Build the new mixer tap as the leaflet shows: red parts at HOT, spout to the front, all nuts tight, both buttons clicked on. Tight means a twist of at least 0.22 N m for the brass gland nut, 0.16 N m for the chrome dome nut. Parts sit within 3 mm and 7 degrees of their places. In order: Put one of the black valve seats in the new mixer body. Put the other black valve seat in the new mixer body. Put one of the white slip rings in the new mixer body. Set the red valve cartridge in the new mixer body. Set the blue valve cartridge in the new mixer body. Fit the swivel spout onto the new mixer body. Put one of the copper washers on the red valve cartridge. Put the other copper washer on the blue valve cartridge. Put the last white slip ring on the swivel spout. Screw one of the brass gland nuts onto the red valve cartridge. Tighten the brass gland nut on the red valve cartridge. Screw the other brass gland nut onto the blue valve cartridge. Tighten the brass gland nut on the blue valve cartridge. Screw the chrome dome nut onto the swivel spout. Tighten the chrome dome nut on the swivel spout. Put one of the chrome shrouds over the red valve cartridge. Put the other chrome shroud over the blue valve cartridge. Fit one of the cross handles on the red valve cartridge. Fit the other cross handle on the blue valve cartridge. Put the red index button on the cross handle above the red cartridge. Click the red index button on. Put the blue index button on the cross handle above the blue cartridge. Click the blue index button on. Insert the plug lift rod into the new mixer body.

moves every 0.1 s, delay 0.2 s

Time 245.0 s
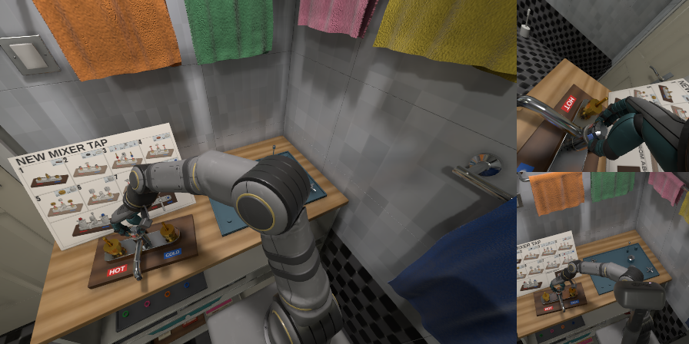C543 R417627325501600500400501508024t512522604i520558605m505558605e508551293

R500499500500552500500e490498470
R500499500500554500500
R500499500501559500500e476505475
R500499500501565500500
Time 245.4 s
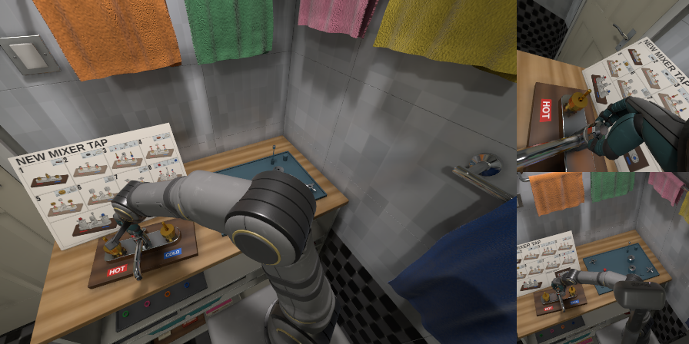C543 R417626325501600498422502562024t512522604i520558605m504557605e506549283

R500499501502569499500
R500499501502571499500
R500499501502572499500
R500499500502560499500
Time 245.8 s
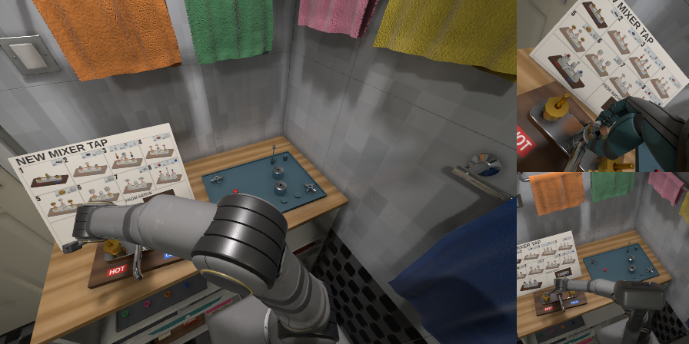C543 R417626325499600498483502599024t513521604i520558605m504557605e495553278

R500499500501539499500
hold
R501499500500506499500
hold
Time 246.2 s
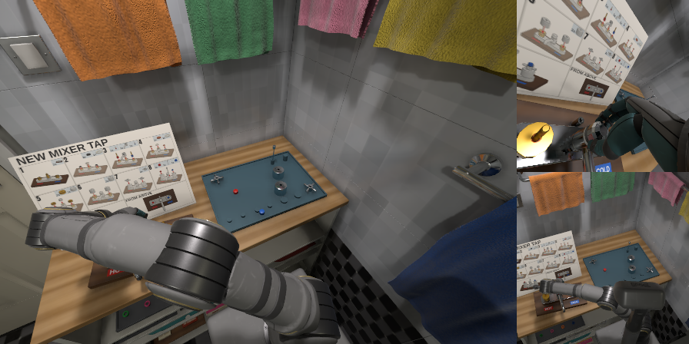C543 R417626325499600500535500594024t512521604i520557605m504557605e484561277

hold
R500499501500497500500t502519494i498490497m501491497
R500499501500491500500t500507498i499497499m500497499
R500499501500473500500t500499500i500501500m500501500
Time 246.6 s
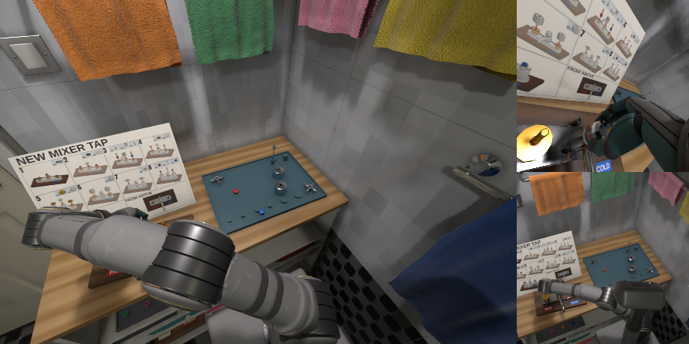C543 R417626325500600500537500593024t513521604i520558605m504557605e483561277

R500499501500455500500t500499500i500501500
R501499500500441500500t500499500i500502500m500502500
R501499500500435500500t500498500i500503500m500502500
R502499500500434500500t499497500i500503500m500504500
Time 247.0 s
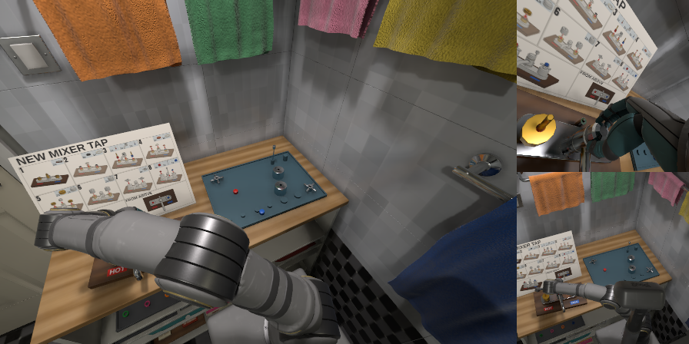C543 R416626325500600500507500600028t513518605i520559605m504559605e488557277

R501499500500435501500m500503500
R501499501500440501500t500498500m500501500
R501499502500445501500m501500500
R500499502500448501500t500501500
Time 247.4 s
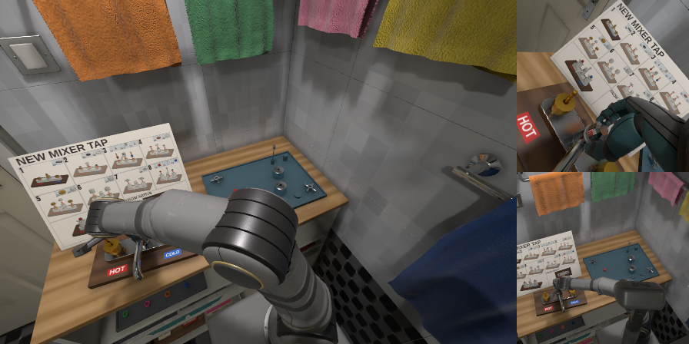C543 R417627324501600499432501574034t512516605i520562605m504562605e504549281

R500499503500449501500e509502527
R500498502500449501500
R500498502500445501500
R499498501499440501500
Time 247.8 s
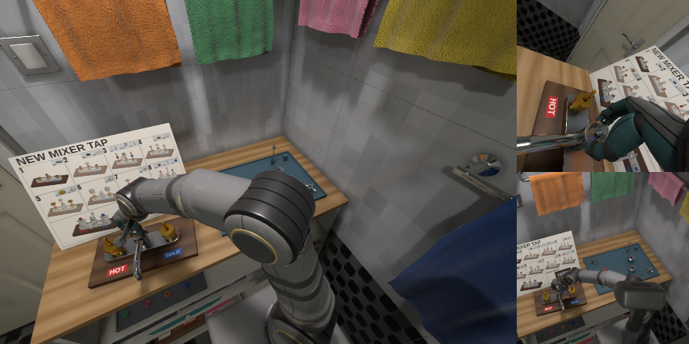C543 R417627325502600500405502533033t513516605i520562605m505562605e507549286

R499498500499435501500
R499498500499433501500
R500499500499432501500
R501500501499433501500
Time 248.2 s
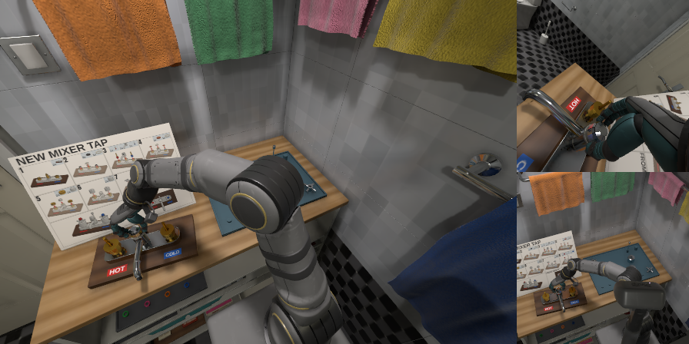C543 R416626325501600501409501460033t513516605i520562605m505562605e504555302

R501500502499446501500
R501500502499466500500
hold
R502500500
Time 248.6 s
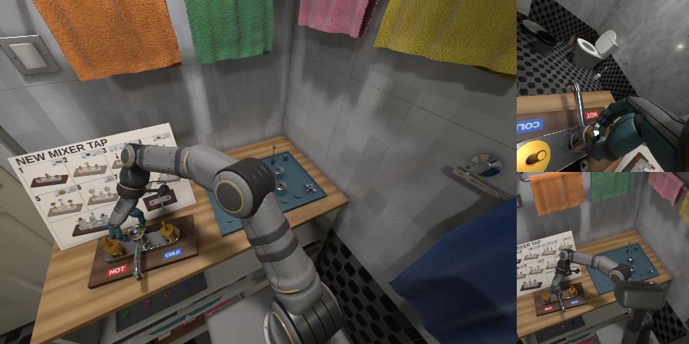C543 R416626325500600500447500415033t513516605i520562605m505562605e497565311

hold
R501500500
Rt500504500i500497500m500496500
R500499500500501500500t500505500i500495500m500495500
R500499500500505500500t500505500i500495500m500495500
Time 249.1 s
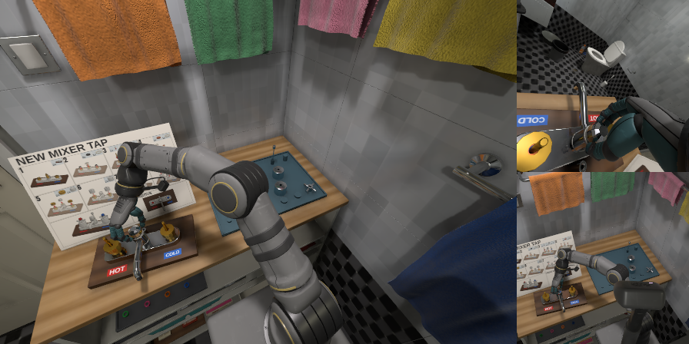C543 R417626325501600500454500411033t513516605i520562605m505562605e494568313

R500499500500517500500t500500499i500495500m500499500
R501500501500532500500t501507499i500498500m500497499
R501500501500549500500t501517496i499494498m500493497
R502500501500561500500t503526492i498491497m500489496
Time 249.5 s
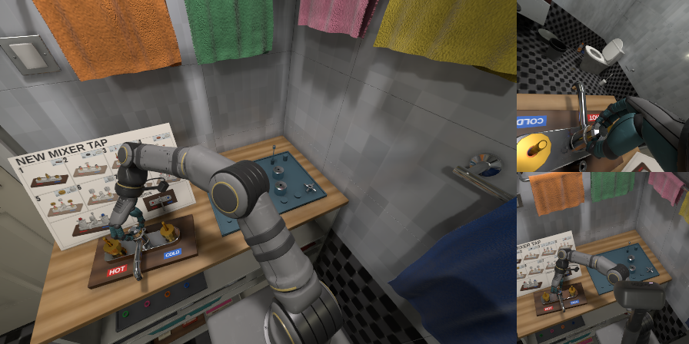C543 R416626325501600500450500414028t512518605i520558606m505558606e495567313

R501500500500568500500t503522493m500491496
R501499500501569500500t503522493i498490497m499490496
R501499500501565501500t504524492i498489497m499489496
R501500500501559501500m499488496
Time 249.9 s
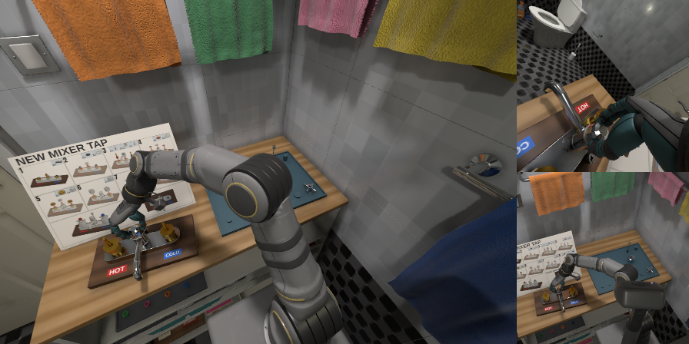C543 R416627325501600500406501466024t512521604i520557605m506557605e505553299

R501500501500555501500m500488496
R501500500500553501500i499488497e495495466
R500500500500553500500
R500500500500556500500
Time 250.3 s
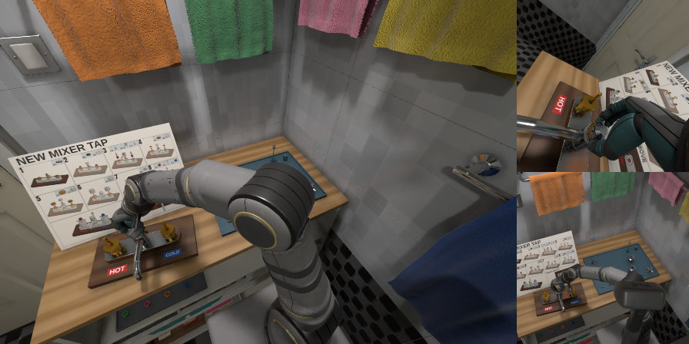C543 R417627325501600499405501531024t512521604i520558605m505558605e507549287

R500500500501560500500e475506476
R500499501502557500500
R500499501502546500500
R500499501502535499500
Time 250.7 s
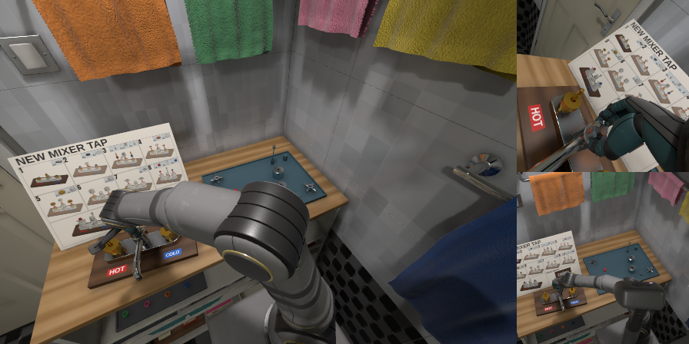C543 R417627325500600498441502581024t511522604i521558605m505558605e501550279

R500499501501527499500
R500499501501524499500
R500500501500524499500
R500500501500533500500t505524492i497488496
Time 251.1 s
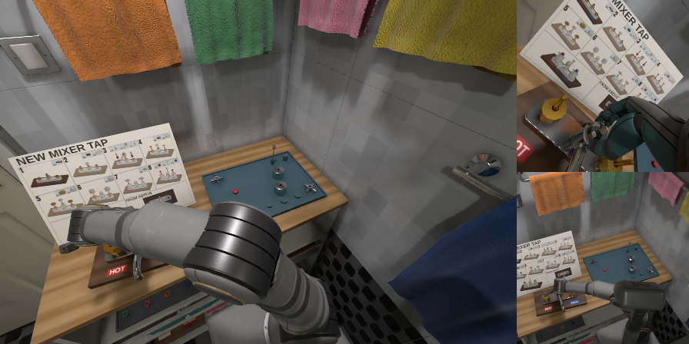C543 R417627325500600500478500598024t512521604i521557605m505558605e495553276

R500499501500547500500
R500499501500546500500
R500500500500533499500
hold
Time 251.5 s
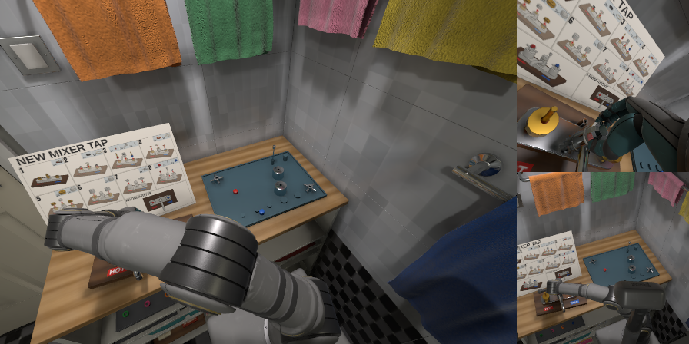C543 R417627325499600500517500599024t512521604i520557605m505557605e485559275

hold
hold
hold
R501499501500504500500
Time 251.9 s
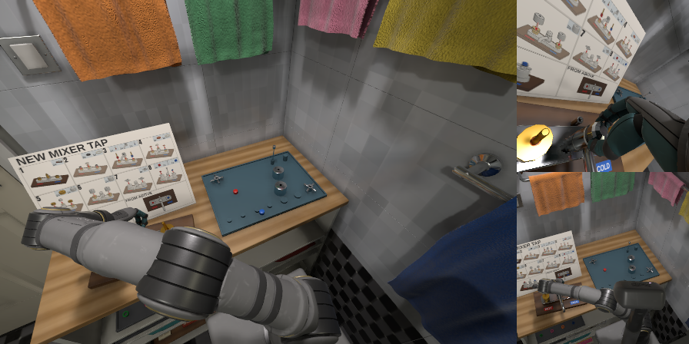C543 R417627325500600500537500593024t512521604i520558605m505557605e482562275

R501500501500509500500
R501500501500513500500
R501500501500514500500
R501500501500511500500
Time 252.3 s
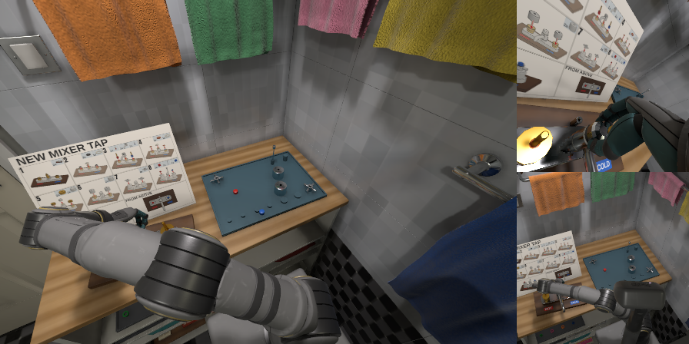C543 R417627325500600500544500590024t513521604i520558605m505557605e480563275

hold
hold
hold
hold
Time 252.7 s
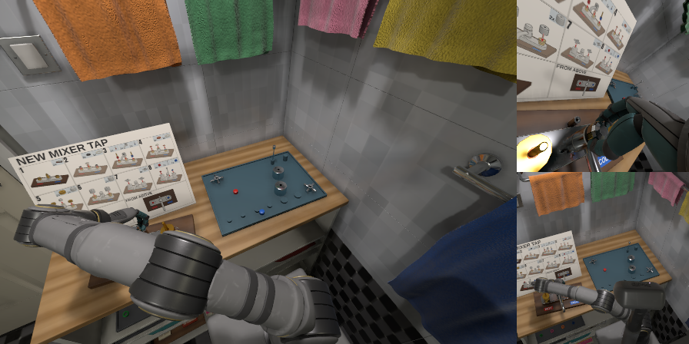C543 R417627325500600500552500585024t513521604i520558605m505557605e478565276

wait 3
R501500502
hold
hold
R501500501500497500500t502513497i499494498m500494498
R501500501500490500500t500501500i500501500m500500501
R501500501500472501500t500499500m500501500
R501500502500453501500t500499500i500502500m500502500
R501500501500438501500t500499499i500502500m500502499
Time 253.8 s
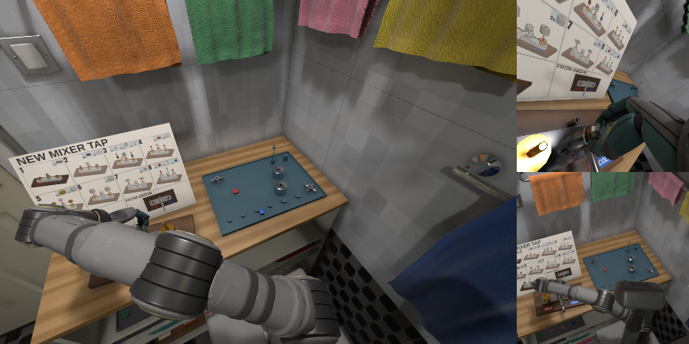C543 R417627325500600500549500587026t513520605i520558605m505557605e479565276

R502499500500431500500t499499499i500503500m500503499
R501499499500429500500t499498499i500502500m500503500
R501499499500429500500
R501499500500434501500
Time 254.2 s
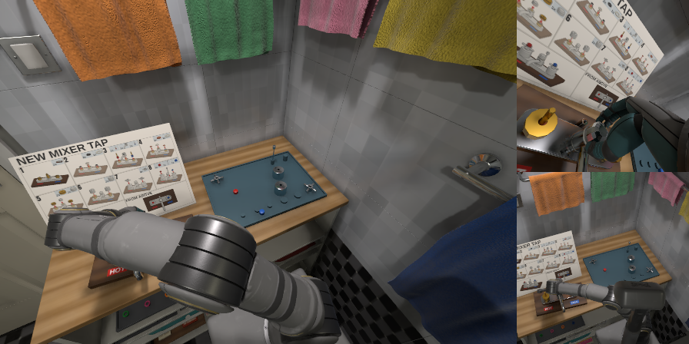C543 R417627325500600500494500600031t514517604i520561605m505560605e492555276

R501499501500440501500
R501498502500446501500t500500501e519497524
R500498503501448501500
R500498503501449501500
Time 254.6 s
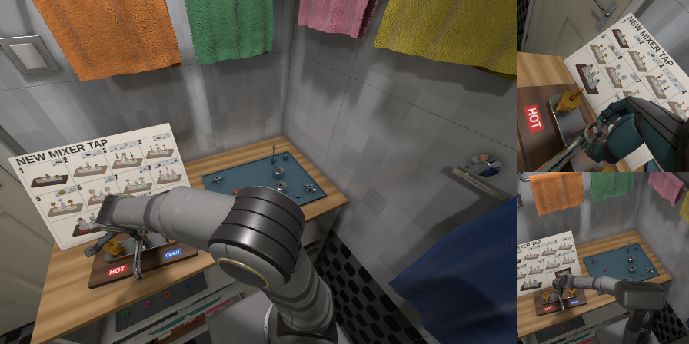C543 R417627325501600499423502563034t513515604i520562605m505562605e505549282

R500498502500446501500
R499498501499440501500
R499498500499433501500
R499498500498429502500
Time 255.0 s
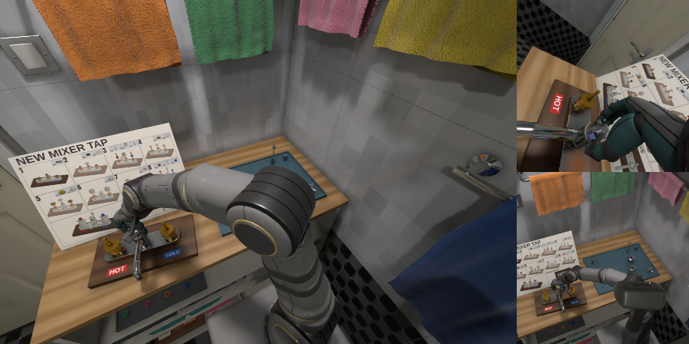C543 R417627325502600501401502512034t513515605i520562605m505562605e507551292

R500498500499428501500t500501500
R501499501499428501500
R502500502499440500500m501500500
R502501502499462500500
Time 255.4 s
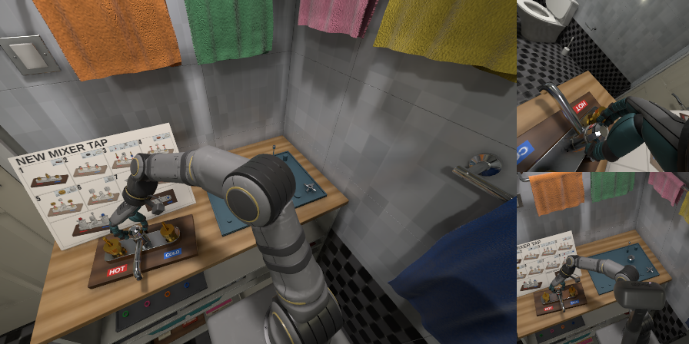C543 R417626325501600501421501439034t513516605i520562605m505562605e500560308

hold
R501500500500495500500
hold
hold
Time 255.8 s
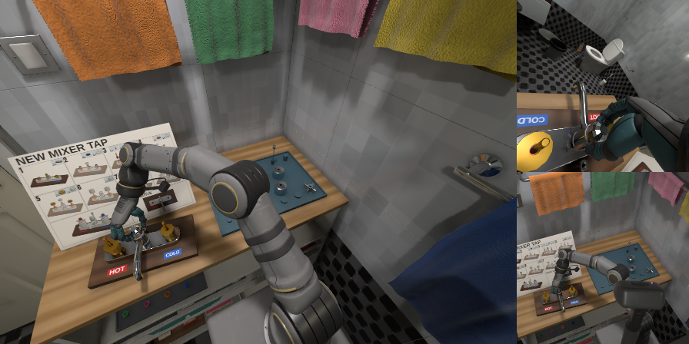C543 R417627325500600500453500412033t513516605i520562605m506562605e494567313

R501499500500501500500t500503500i500498500m500497500
R501499500500504500500t500506500i500496500m500495500
R501499500500516500500i500496500m500495500
R501499501500530500500t500505500i500496500m499500500
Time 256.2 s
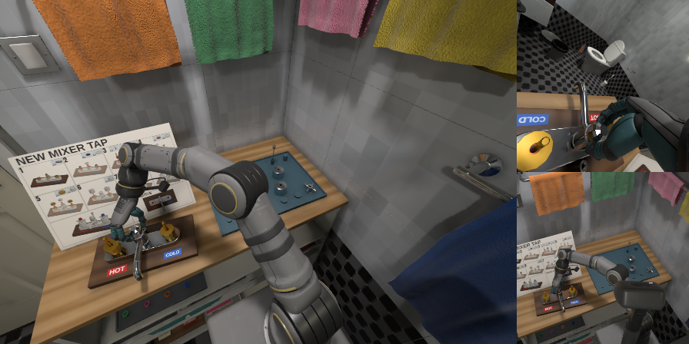C543 R417627325500600500454500411031t513517605i520561605m506561605e494568313

R501499501500547500500t500505499i500499500m500498499
R501499501500560500500t502514497i499495499m500493498
R501500501500567500500t503521493i498491497m500489496
R501500501500570500500t503521493i498490497
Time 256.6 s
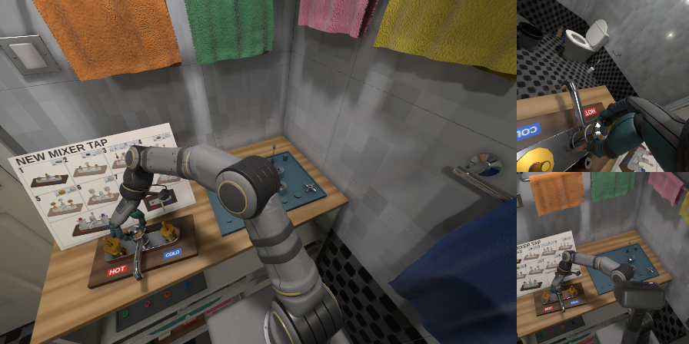C543 R417627325501600500421501439026t512520605i520559605m506559605e501559306

R501500501500565501500t503523492i498489497m499488496
R501499501501560501500t503524492i498488497m499487496
R501499501500555501500
R501500501500553501500i498487497
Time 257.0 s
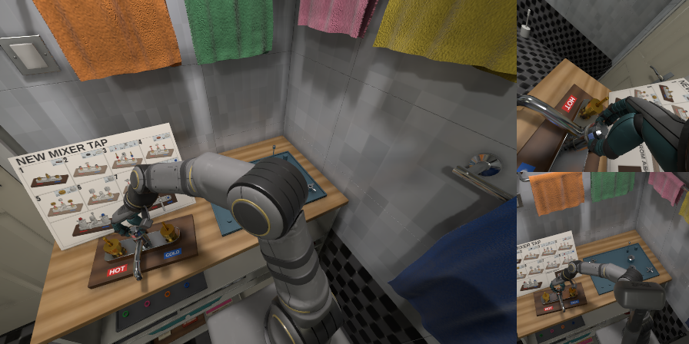C543 R417627325501600500400501508024t512522604i520559605m505558605e507550292

R501500501499553501500e490498469
R500500501500555500500
R500499501500559500500
R500499502501564499500
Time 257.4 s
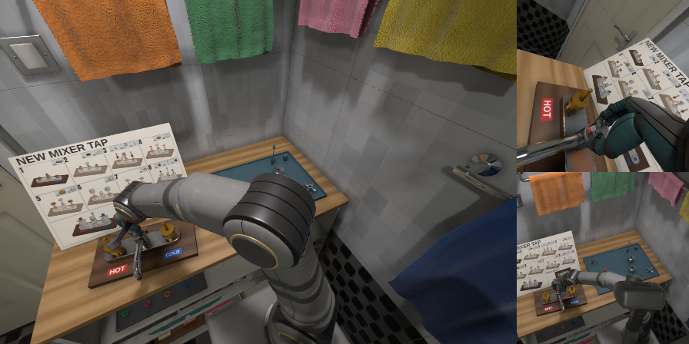C543 R417627325500600498421501561024t513522604i520559605m505558605e505549282

R501499502502568499500
R501499502502571499500
R501499502502572500500
R501499501501562500500
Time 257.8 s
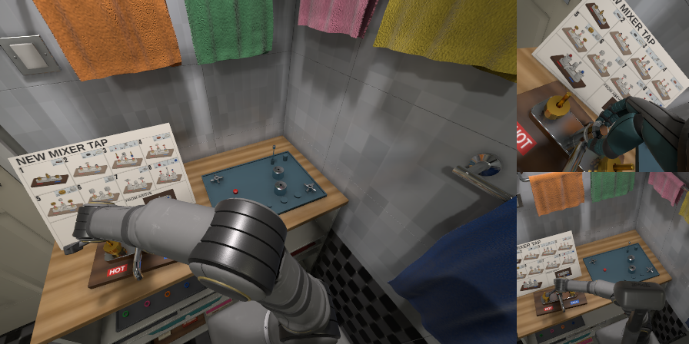C543 R417627325500600499481501598024t513522605i520558605m505557605e495553276

R501500501501541500500
R502500501500520500500
hold
hold
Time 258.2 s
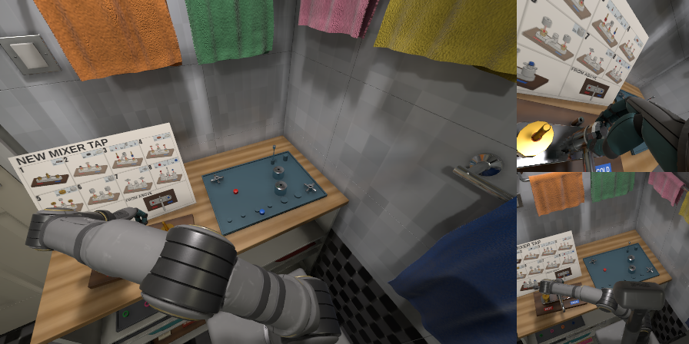C543 R417627325500600501535500594024t513521605i520558605m505557605e483561275

hold
R501499501500500500500
Rt501525491m500490496
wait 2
R501499501499496500500t500517495i499492498m500493497
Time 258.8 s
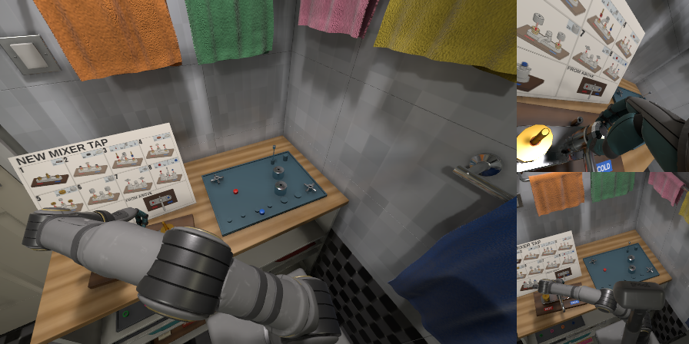C543 R417627325500600501537499593024t513521605i520558605m505557605e483561275

R501499501499490500500t500504499i500498499m500498499
R501499502499473500500t500499500i500501500m500501500
R501500501499455500500t500499500i500502500m500501500
R501499501500441500500t500499500i500502500m500502500
R501500500500435500500t499499500i500503500m500503500
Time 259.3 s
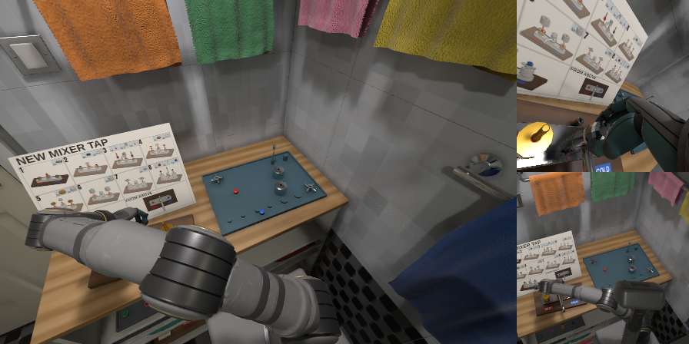C543 R417627325500600500523500597027t514518605i520559605m504558605e487558275

R501500500500433500500t499498499i500503500m500504500
R501500500500434500500i500502500
R500499500500439501500t500498500m500501500
R500498501500444501500
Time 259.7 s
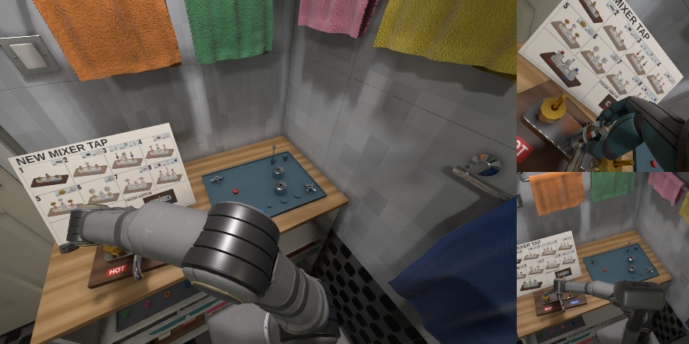C543 R417627325501600499463501593032t514517605i520561605m504561605e498552278

R500498502500448501500t499500500m501500500
R500498503500449501500
R500498502500449502500t499501500e505505531
R499498501499446502500t500501500
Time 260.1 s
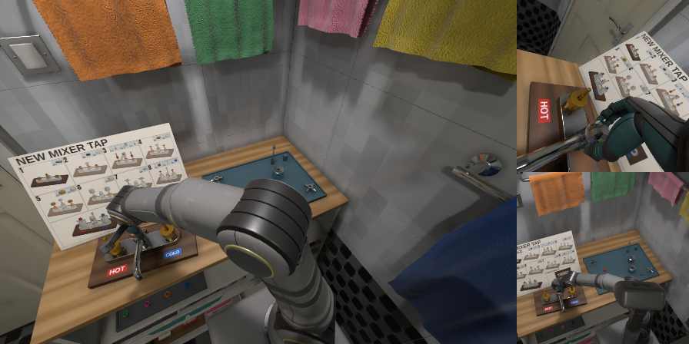C543 R417627325502600500411502545034t513515605i520562605m505562605e506549285

R499498501499441502500
R499498501499436501500
R499498501499433501500
R499498501499432501500
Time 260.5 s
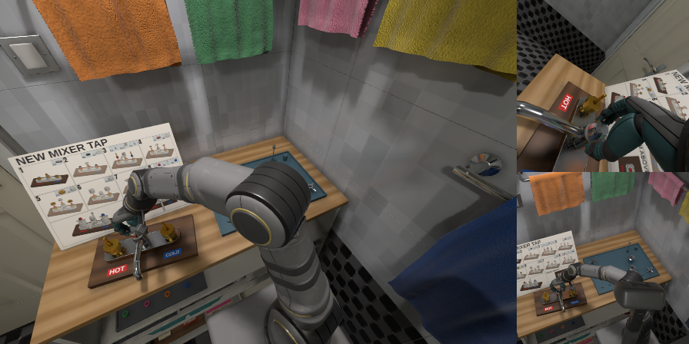C543 R417627325501600501401502486034t513516605i520562605m505562605e505553297

R500499501499432501500
R501500501499446500500
R502500501499466500500
hold
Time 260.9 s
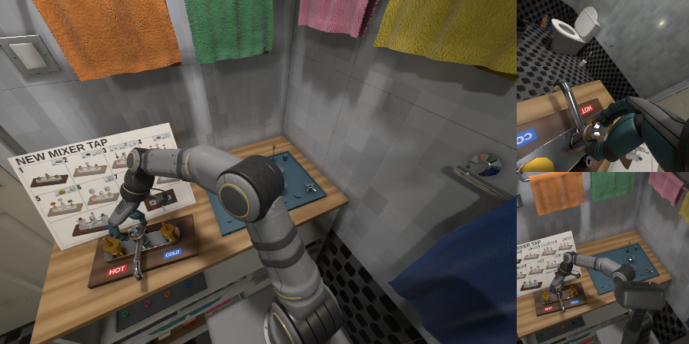C543 R416626325500600501437501422034t513516605i520562605m505562605e496564310

hold
hold
hold
hold
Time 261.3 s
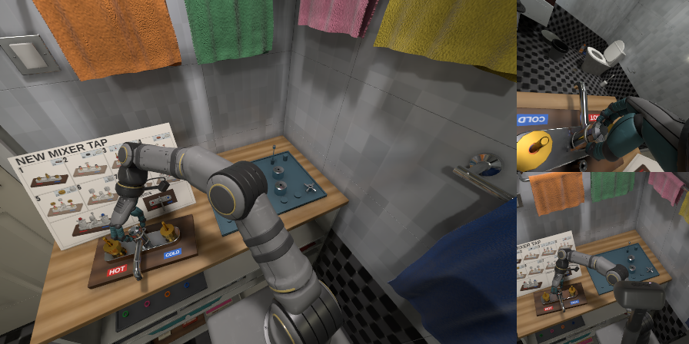C543 R417627325500600500454500411034t513516605i520562605m505562605e493567312

hold
R500499500
hold
R500499499
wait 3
Rm500499500
R501499501500501500500t500505500i500495500m500495500
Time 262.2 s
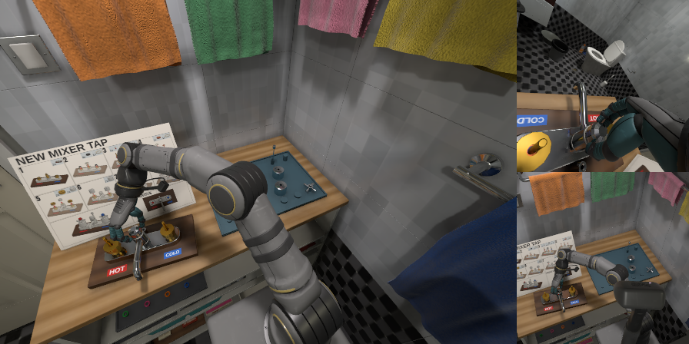C543 R416626325500600500454500411033t513516605i520562605m505562605e493567312

R501499501500504500500
R501499501500516500500t500502500i500495500m500495500
R501500500500530500500t500499500i500499500
R501500500500547500500t501510498i499496499m500496498
R501500500500559500500t502520495i499493498m500493497
